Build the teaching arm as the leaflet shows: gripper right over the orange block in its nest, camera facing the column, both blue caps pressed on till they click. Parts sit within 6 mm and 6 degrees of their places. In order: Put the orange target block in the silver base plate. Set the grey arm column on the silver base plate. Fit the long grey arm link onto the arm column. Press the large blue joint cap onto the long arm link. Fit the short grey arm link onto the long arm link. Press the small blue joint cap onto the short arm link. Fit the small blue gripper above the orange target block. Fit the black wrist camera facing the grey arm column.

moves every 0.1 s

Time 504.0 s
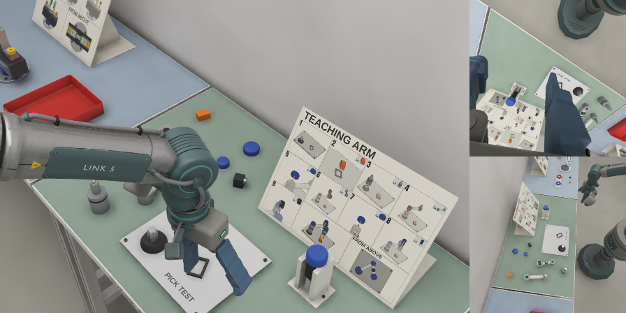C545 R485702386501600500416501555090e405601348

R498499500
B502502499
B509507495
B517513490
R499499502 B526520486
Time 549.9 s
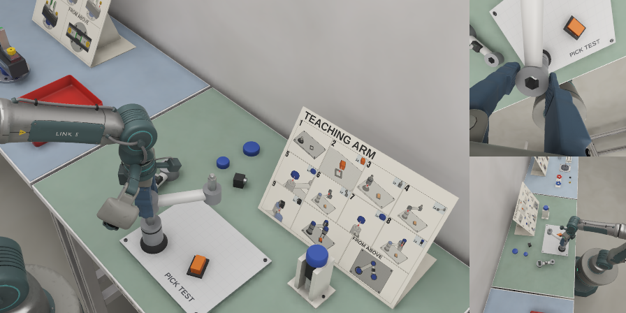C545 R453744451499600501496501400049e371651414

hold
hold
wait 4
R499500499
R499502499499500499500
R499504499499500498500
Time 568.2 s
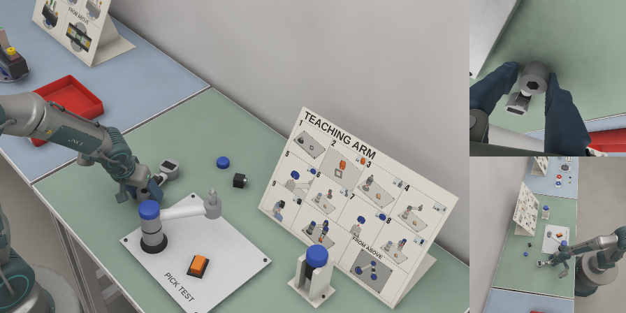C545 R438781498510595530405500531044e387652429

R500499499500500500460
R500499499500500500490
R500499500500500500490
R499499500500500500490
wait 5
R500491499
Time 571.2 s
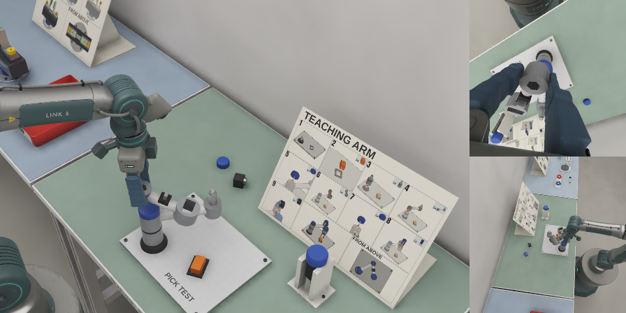C545 R452732458503600501508499600043e369651413

R522499488493531500500
R525499493493531500500
R527498499493530499500
R529498504493530498500
R531498507493530497500
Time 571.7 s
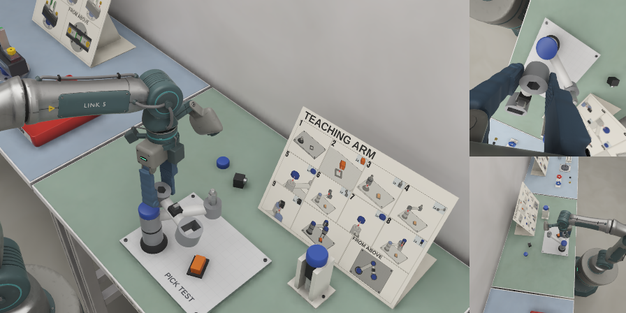C545 R467732456499599488563510577043e385651421

R532498508492530496500
R531498508492530495500
R531498508492530494500
R531498508492529494500
R530499508493528494500
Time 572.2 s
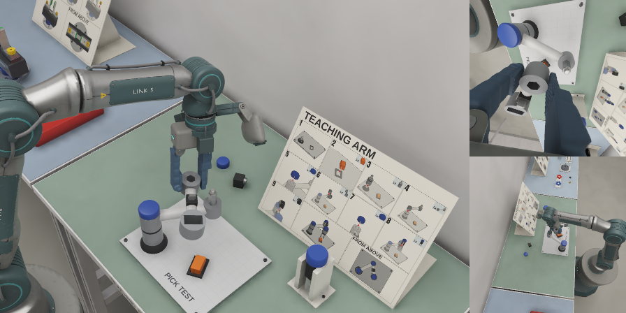C545 R485731460496597475595511529043e405656432

R527501507493526493500
R522505505494521494500
R516509504495515495500
R508509502497508497500
R502508501499503499500
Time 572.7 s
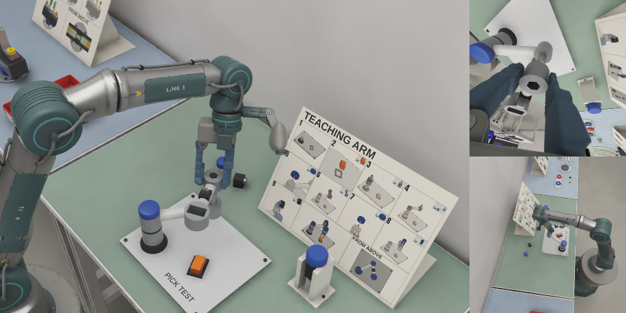C545 R496735463494594468600504493043e417663439

hold
hold
hold
hold
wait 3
R498500500500500499500
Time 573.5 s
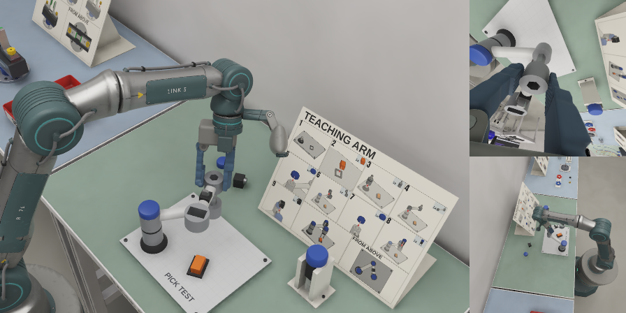C545 R496736463494595468600503493043e417663439

R497502501500500498500
R497503501500500498500
R497504500
R498504500
R499504500
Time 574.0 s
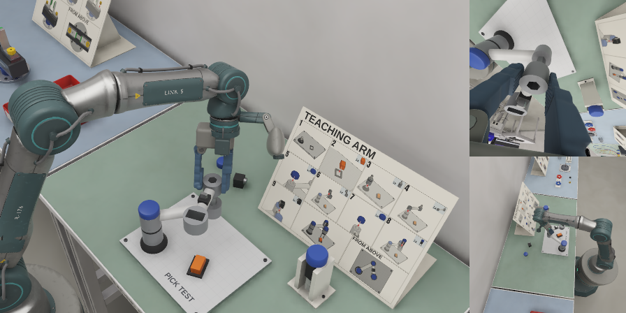C545 R495739464496595468600501492043e416662439

R499505500
R499505499
R498504499
R498504500
R499504500
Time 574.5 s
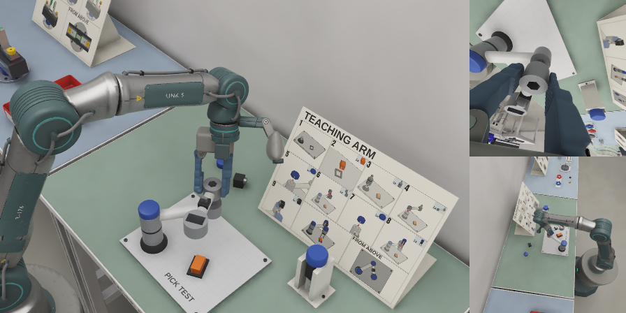C545 R495742464496595468600501492043e416663439

R499504500
R498504500
R498504500
R499504499
R499504499
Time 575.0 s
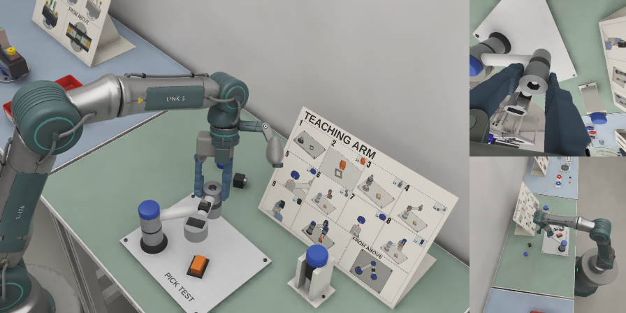C545 R495745463496595468600501492043e417663439

R499504500
R498504500
R498504500
R499504500
R499504500
